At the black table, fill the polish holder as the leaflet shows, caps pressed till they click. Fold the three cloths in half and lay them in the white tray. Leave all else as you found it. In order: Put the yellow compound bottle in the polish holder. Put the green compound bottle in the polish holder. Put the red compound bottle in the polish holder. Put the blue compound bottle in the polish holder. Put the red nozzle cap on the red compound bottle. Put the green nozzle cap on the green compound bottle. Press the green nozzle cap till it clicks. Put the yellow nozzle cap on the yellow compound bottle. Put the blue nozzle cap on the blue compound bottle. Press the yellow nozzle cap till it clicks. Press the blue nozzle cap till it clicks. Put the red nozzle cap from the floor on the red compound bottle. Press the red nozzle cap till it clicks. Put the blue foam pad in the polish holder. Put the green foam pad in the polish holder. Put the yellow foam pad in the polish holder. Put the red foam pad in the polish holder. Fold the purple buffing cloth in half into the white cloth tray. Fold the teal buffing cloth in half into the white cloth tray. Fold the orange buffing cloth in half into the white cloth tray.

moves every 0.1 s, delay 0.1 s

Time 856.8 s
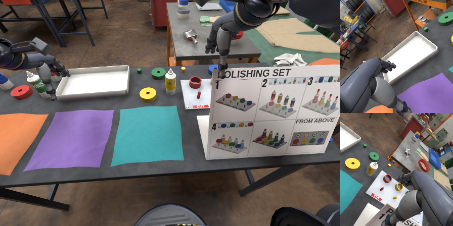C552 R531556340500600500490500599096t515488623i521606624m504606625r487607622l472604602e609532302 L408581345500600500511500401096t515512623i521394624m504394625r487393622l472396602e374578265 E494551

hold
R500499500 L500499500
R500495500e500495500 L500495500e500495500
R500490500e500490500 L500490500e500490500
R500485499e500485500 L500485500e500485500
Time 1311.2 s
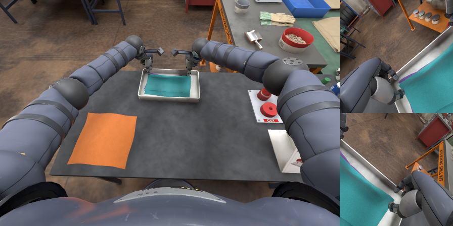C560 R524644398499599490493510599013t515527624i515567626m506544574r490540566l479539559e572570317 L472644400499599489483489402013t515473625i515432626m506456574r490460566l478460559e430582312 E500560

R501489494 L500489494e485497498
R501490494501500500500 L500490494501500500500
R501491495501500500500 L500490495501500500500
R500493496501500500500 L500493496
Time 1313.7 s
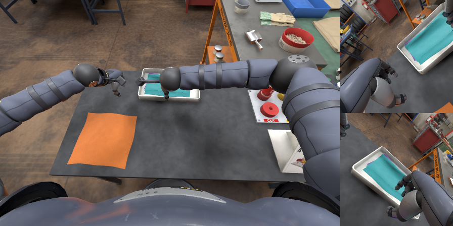C560 R494634354500600500495500600029t515516624i515577626m506544574r490540566l479539559e574568317 L442634358501600501480501402029t515484625i515423626m506456574r490460566l478460559e379580277 E500560

R473506472 L473506472
R473506473 L474506472
R474506472e474508500 L474507473
R474506472e473507499 L473506473
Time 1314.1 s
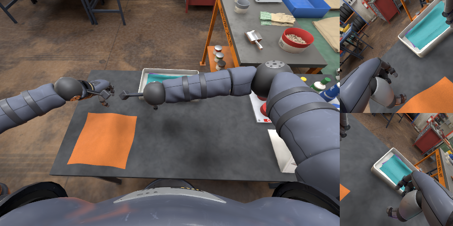C560 R483637342500600500495500600029t515516624i515577626m506544574r490540566l479539559e564573317 L431637346501600501480501402029t515484625i515423626m506456574r490460566l478460559e370573265 E500560

R474506472 L474506473
R473506473 L474506473
R473506473e473521490 L474507473
R474508472e475530484 L474507472
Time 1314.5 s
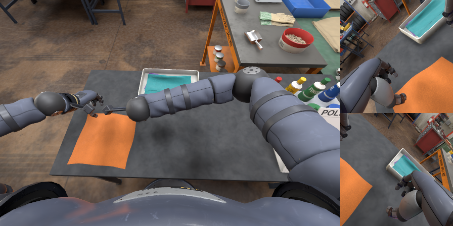C560 R471640330500600500495500600029t515516624i515577626m506544574r490540566l479539559e552577316 L419640334501600501480501402029t515484625i515423626m506456574r490460566l478460559e364564252 E500560

R475510472e477535479 L475510472
R476513473e478535476 L477513473
R479517473e480535473 L480517473
R481520475e482534471 L482520474
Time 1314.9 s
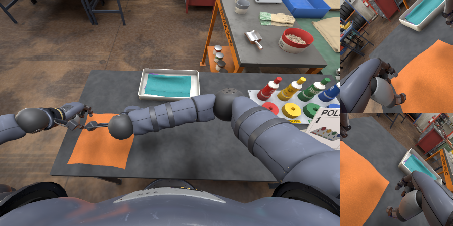C560 R460644318500600500495500600029t515516624i515577626m506544574r490540566l479539559e541591307 L408644322501600501480501402029t515484625i515423626m506456574r490460566l478460559e362554243 E500560

R484522477e485532470 L486522477
R487521480e489528470 L489521480
R490517485e492521476 L492517484
R493512490e494509488 L494512489
